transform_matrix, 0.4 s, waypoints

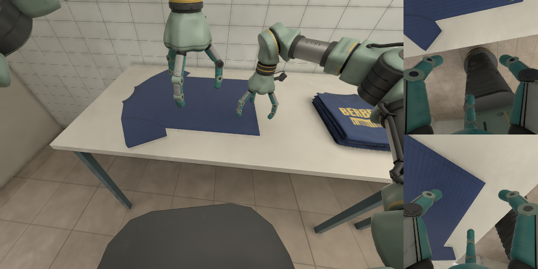R 592 -264 118, 0 0 -100, -98 22 0, 115, tips 0 -66 147, 56 32 147, -56 32 147. L 465 -18 301, 0 0 -100, 13 -99 0, 115, tips 0 67 147, 56 -32 147, -56 -32 147. Base. Head -6 46. Camera 107 -10 502, 69 -7 -72, -10 -99 0
right matrix: -0.221 -0.975 -0.004 0.592 -0.975 0.221 0.002 -0.264 -0.001 0.004 -1.000 0.118; gripper: 0.115; thumb: 0.000 -0.066 0.147; index: 0.056 0.032 0.147; middle: -0.056 0.032 0.147
left matrix: 0.991 0.131 -0.004 0.465 0.131 -0.991 0.001 -0.018 -0.003 -0.002 -1.000 0.301; gripper: 0.115; thumb: 0.000 0.067 0.147; index: 0.056 -0.032 0.147; middle: -0.056 -0.032 0.147
base: 0.000 0.000 0.000
head: -0.101 0.798

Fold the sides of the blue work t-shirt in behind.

right matrix: -0.222 -0.975 -0.003 0.592 -0.975 0.222 0.002 -0.264 -0.002 0.003 -1.000 0.109; gripper: 0.084; thumb: 0.000 -0.055 0.147; index: 0.040 0.023 0.147; middle: -0.040 0.023 0.147
left matrix: 0.940 0.341 -0.005 0.490 0.341 -0.940 0.001 0.036 -0.005 -0.002 -1.000 0.274; gripper: 0.084; thumb: 0.000 0.056 0.147; index: 0.040 -0.023 0.147; middle: -0.040 -0.023 0.147
